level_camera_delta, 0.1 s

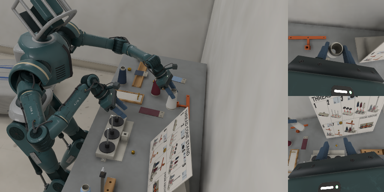R 4 987 1182, 72 70 0, 0 0 -100, 48. L 265 1089 1480, 61 76 -22, -34 0 -94, 43. Base. Camera 1283, 6 60 80, 100 -9 0

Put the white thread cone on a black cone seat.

R500500500 L500500500500500500490 B492469500
